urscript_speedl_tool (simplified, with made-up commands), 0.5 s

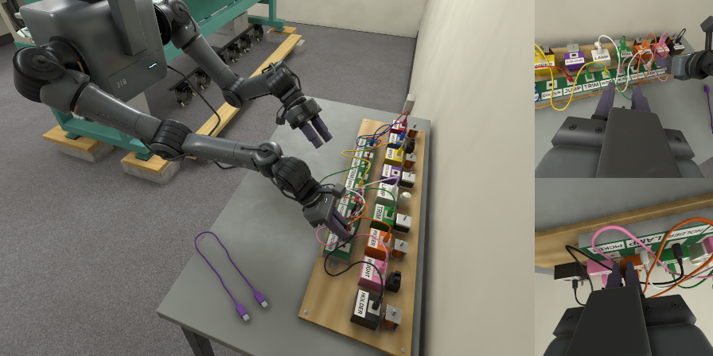R 196 659 486, 65 71 -26, 38 0 93, 12. L 160 551 730, 58 54 -61, -73 0 -69, 33. Base. Camera 734, 0 69 72, 100 0 0

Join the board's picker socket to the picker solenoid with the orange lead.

right: speedl(in_tool([0.000, -0.031, 0.006, 0.00, 0.00, 0.00]), a=5)
right: rq_move(255)
left: speedl(in_tool([0.000, 0.000, 0.000, 0.00, 0.00, 0.00]), a=5)
left: rq_move(166)
set_base([0.000, 0.000, 0.000])
